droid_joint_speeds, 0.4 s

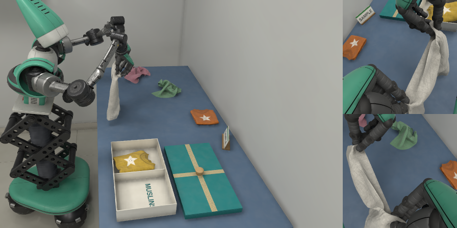R joints 102 48 -58 101 102 -102 28, 450 -143 318, -38 0 -93, 78 55 -32, 0, tips 15 36 124, 22 50 126, 4 50 127, -12 47 122, -28 49 110. L joints 103 31 -60 95 99 -97 32, 449 26 317, -38 0 -92, -71 64 29, 0, tips 14 -44 123, 22 -54 127, 4 -43 123, -13 -47 122, -28 -49 110. Torso joints 207. Base. Camera 384 -1653 990, 20 83 -52, 98 -20 7

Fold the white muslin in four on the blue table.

[-0.16, -0.03, -0.07, -0.10, -0.27, 0.25, -0.23, 1.00, 0.000, 0.000, 0.000, 0.000, 0.000, 0.000, 0.000, 0.000, 0.000, 0.000, 0.000, 0.000, 0.000, 0.000, 0.000, -0.13, -0.03, -0.10, -0.13, -0.27, 0.20, -0.25, 1.00, 0.000, 0.000, 0.000, 0.000, 0.000, 0.000, 0.000, 0.000, 0.000, 0.000, 0.000, 0.000, 0.000, 0.000, 0.000, 0.000, 0.000, 0.000, 0.000]
